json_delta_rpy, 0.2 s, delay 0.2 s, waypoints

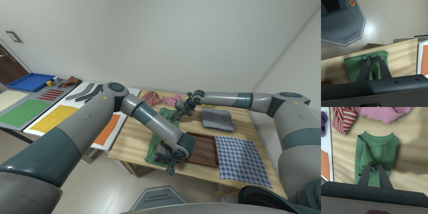R 600 -152 32, 15 47 -87, -27 -82 -50, 26. L 329 -16 31, 13 40 -91, 28 86 43, 26. Base. Camera 135 -11 661, 68 -8 -73, -11 -99 0

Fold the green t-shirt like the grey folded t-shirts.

{"right": {"position": {"x": -7.2, "y": -21.2, "z": 3.8}, "rotation": {"roll": 0.0, "pitch": -0.1, "yaw": 0.0}}, "left": {"position": {"x": -5.1, "y": -12.1, "z": 2.6}, "rotation": {"roll": -0.6, "pitch": 0.1, "yaw": 0.0}}, "base": {"forward": 0.1, "left": 0.0, "turn_left": 0.0}}
